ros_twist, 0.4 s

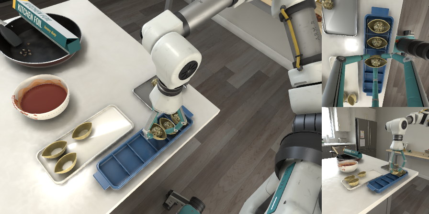R 382 -40 69, 0 0 -100, -86 52 0, 44, tips 0 -26 199, 24 15 199, -26 15 199. Base. Camera 235 261 656, 27 -51 -81, -77 -62 14

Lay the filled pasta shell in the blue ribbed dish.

twist: {linear: {x: 0.002, y: -0.004, z: -0.060}, angular: {x: 0.00, y: 0.00, z: -0.14}}
gripper: {position: 0.029}
thumb: {thumb_x: 0.000, thumb_y: 0.000, thumb_z: 0.000}
index: {index_x: 0.000, index_y: 0.000, index_z: 0.000}
middle: {middle_x: 0.000, middle_y: 0.000, middle_z: 0.000}
cmd_vel: {linear: {x: 0.000, y: 0.000}, angular: {z: 0.000}}
